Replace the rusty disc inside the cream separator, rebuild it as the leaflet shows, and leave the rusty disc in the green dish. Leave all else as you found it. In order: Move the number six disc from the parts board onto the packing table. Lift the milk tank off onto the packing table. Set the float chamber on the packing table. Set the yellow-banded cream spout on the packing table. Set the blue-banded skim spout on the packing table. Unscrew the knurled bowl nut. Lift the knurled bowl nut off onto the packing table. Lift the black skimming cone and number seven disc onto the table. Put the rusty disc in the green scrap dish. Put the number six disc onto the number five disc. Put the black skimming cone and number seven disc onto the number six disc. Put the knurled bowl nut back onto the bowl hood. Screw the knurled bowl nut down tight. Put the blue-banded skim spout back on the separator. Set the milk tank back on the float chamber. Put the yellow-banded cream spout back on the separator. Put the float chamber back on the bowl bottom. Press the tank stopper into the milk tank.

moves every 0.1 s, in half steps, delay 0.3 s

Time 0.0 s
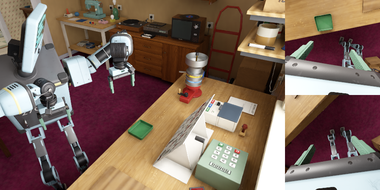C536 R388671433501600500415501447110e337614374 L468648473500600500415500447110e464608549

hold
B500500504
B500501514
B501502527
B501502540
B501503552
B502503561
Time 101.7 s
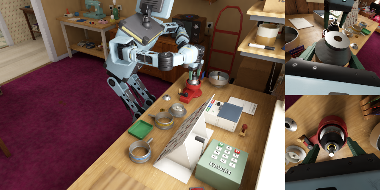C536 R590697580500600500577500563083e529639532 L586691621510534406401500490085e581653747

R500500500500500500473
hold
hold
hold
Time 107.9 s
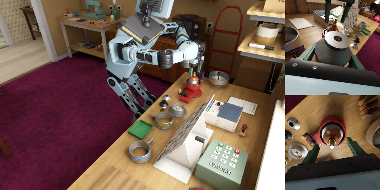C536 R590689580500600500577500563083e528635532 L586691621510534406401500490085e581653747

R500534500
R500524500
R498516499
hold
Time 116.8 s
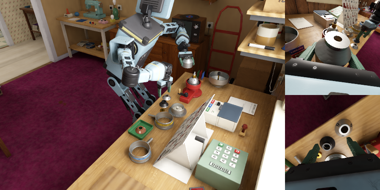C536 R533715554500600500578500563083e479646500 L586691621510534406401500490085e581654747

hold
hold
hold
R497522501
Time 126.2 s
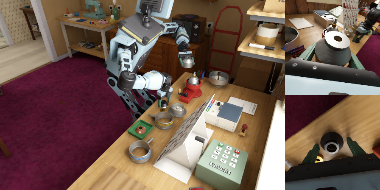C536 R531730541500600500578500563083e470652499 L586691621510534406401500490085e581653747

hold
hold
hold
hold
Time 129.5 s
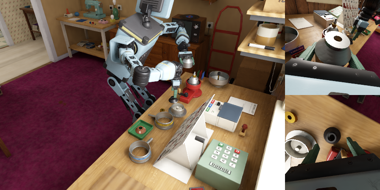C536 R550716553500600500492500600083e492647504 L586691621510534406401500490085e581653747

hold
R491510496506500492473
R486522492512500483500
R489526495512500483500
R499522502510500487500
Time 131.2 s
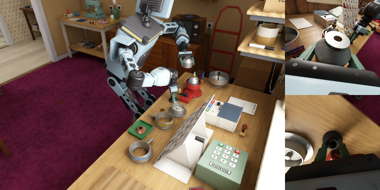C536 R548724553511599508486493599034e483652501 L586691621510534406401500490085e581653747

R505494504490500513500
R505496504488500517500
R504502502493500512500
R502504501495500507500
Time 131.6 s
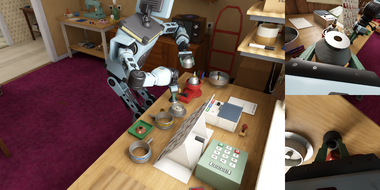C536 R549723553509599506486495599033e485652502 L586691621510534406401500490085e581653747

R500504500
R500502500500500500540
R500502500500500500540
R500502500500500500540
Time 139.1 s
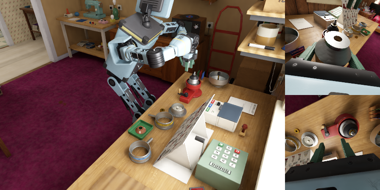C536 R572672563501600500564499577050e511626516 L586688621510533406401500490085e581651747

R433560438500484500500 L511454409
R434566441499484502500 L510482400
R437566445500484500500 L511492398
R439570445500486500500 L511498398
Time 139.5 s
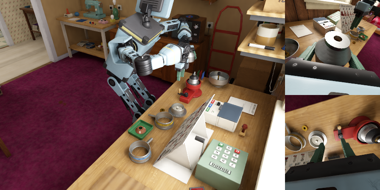C536 R557682550500600500554499584050e493633505 L587673612510533406401500490085e588642739

R439572445500486500500 L510502400
R440574446500484500500e424520494 L511506404e518504403
R445576450500484500500e432516497 L509514428
R449576456500484500500 L506526461
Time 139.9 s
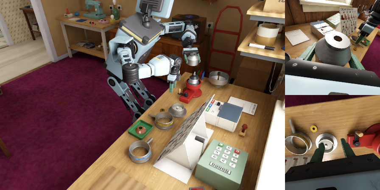C536 R543697537500600500544500590050e475640499 L589671589509534406400500490085e597643716

R458566467500486500500 L503526488
R473550477500490500500 L503510499
R488532488
R496514494 L500502500
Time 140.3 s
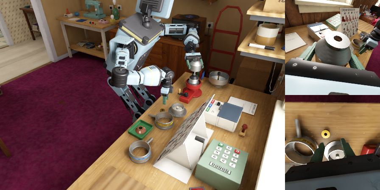C536 R531714525500600500533500595050e460645498 L591675574509534406400500490085e600645700

hold
hold
L499498502
R499506502 L499510502
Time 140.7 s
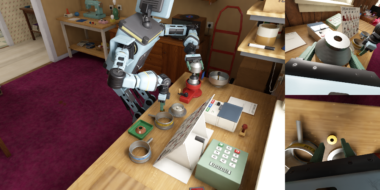C536 R527722522500600500528500596050e456647498 L591676573510533406401500490085e600647700

R499518502 L500534500
R499528502 L500552500
R500532500 L500556500
R500528500 L498554499
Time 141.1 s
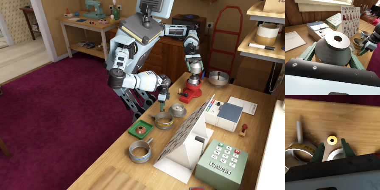C536 R527723522500600500528500596050e456647498 L591678574510533406401500490085e600648700

R500520500 L498554499
R500512500500500500470 L497548501
R500504500 L499538502
L500528500
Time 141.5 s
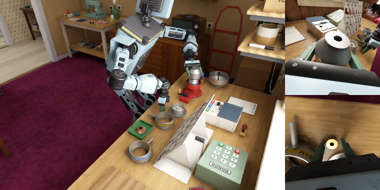C536 R527729522500600500528500596050e457649498 L591690573510533406401500490085e598659700

L500522500
L500518500
L499514502
L499510502
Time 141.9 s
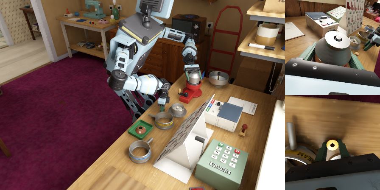C536 R527730522500600500528500596033e458650498 L591698573509533406401500490085e596666700

hold
hold
R502476501500498500500
R507448505500494500500
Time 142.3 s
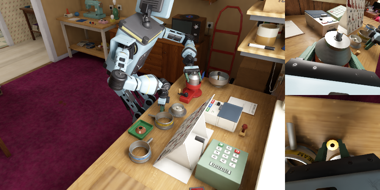C536 R527730522500600500528500596033e457650498 L591701574509533406401500490085e596669700

R521426518500490500500
R536416533500488500500e536474498
R550416545499486502500e562472498
R560424552499484502500e575474502 Le502494496
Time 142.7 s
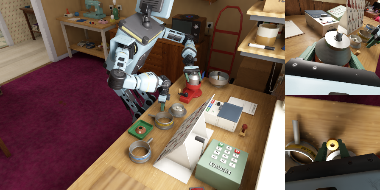C536 R528723523500600500526500597033e457648498 L591701574509533406401500490085e596669700

R565432556500484500500
R571436559501486498500
R571442563500486500500
R573444564500486500500
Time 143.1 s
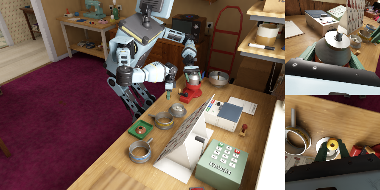C536 R539705533500600500515500599033e468643498 L591701574510533406401500490085e596668700

R575450565500486500500e596470535
R576454565500486500500
R577456568500484500500
R577458568501484498500
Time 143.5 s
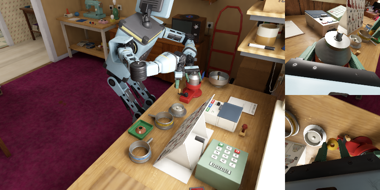C536 R554692547500600500504500600033e488638502 L591701574510533406401500490085e596668700

R577462568501486498500e583478560
R577468568500486500500e580476567
R577476568500486500500e576482572
R575484565501486498500
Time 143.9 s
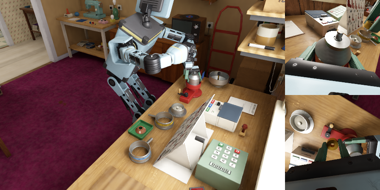C536 R571683563500600500493500600033e508633513 L591701574510533406401500490085e596668700

R554500547501490498500
R534508528499494497500
R517510512
hold
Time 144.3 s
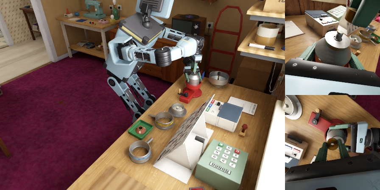C536 R587679577499600500482500598031e525630528 L591701574510533406401500490085e596668700

hold
hold
hold
R498514499
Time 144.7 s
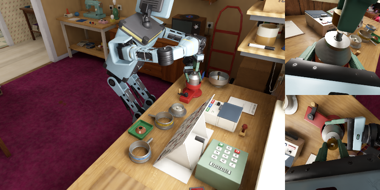C536 R590680580500600500481500598031e528630533 L591701574510533406401500490085e596668700

R498528499
R498528499
R500516500
hold
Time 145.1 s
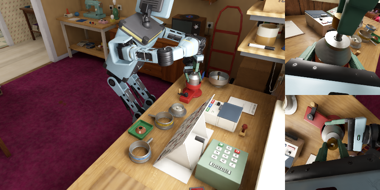C536 R589682580500600500481500598031e528631532 L591701574510533406401500490085e596668700

R500502500
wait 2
L500506500
R500502500500506500500 L500510500
R500502500500544500500e498494499
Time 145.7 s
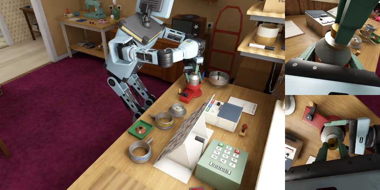C536 R589685580500600500481500598031e528633532 L591701574510533406401500490085e596668700

R500502500500584500500
R502502501500602500500
R502502501498606499500e501492503
R500502500498608499500
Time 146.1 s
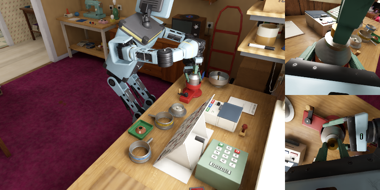C536 R589685580500600500503500600031e528633532 L591701574510533406401500490085e596668700

R500502500498608499500
R501502498500608500500e501488503
R501502498500606500500
R500502500498606499500
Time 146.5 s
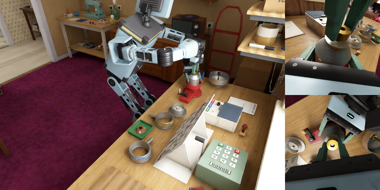C536 R589685580500600500574500567031e528632532 L591701574510533406401500490085e596669700

R502502501497608501500
R502502501499608502500e504492506
R501502498499608502500
R500502500498606499500e499488502
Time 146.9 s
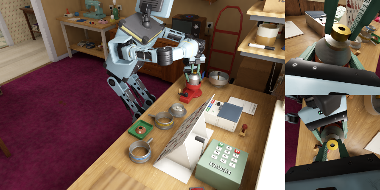C536 R589685580501600500600499494031e528630532 L591701574510532406400500490085e595668700

R500502500497606501500
R500502500499608502500e502490505
R501502498499608502500
R501502498500606500500e501488503
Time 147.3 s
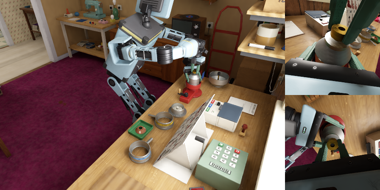C536 R589685580501600500565499424031e527628532 L591701574509533406401500490085e596669700

R500502500500606500500
R500502500499608502500
R503502499499608502500e501488507
R501502498499608502500
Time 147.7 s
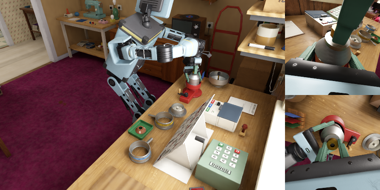C536 R589685580501600500490500401031e527626532 L591701574509533406401500490085e596668700

R500502500500608500500e498484504
R500500500500606500500
R500500500499606502500
R500500500499608502500e501488507
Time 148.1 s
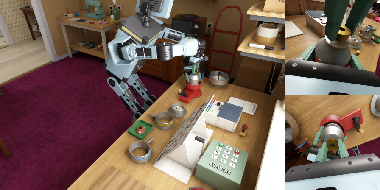C536 R589686580501600500421500439031e527624533 L591701574509533406401500490085e596668700

R501500498500600500500
R500500500499562502500
R500500500499522502500
hold
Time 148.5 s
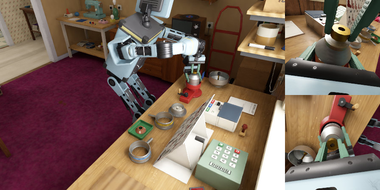C536 R589686580501600500401501514031e527621534 L591701574509533406400500490085e596668700

hold
R501502498502500501514
hold
R500500500499500502500
hold
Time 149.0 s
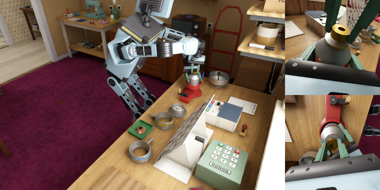C536 R589686580501600500405501532031e527620534 L591701574509533406400500490085e596668700

R502500501500492500500
R503502499500456500500e500502500
R501502498500416500500
R500500500502396501500e502512496
